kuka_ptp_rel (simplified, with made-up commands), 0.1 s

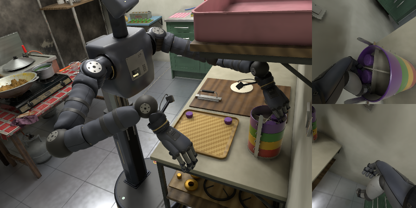R joints 54 62 -45 116 -126 81 -136, 539 -295 245, 0 0 -100, 100 0 0, 47, tips 15 16 124, 21 78 125, 4 79 125, -12 79 122, -28 81 109. L joints 65 26 -56 67 58 -58 -29, 729 163 176, 30 22 -93, -59 81 0, 25, tips 15 -19 124, 15 -75 125, 6 -44 70, -10 -41 62, -22 -40 56. Torso joints 779. Base. Camera 858 -731 833, -56 62 -55, 79 60 -14

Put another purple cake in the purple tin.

R: GRIP(47.7)
L: PTP_REL {A1 1.07, A2 0.65, A3 -0.21, A4 1.38, A5 0.49, A6 -1.30, A7 0.94}
L: GRIP(25.5)
L: SET_middle({middle_x 0.0, middle_y 0.0, middle_z 0.9})
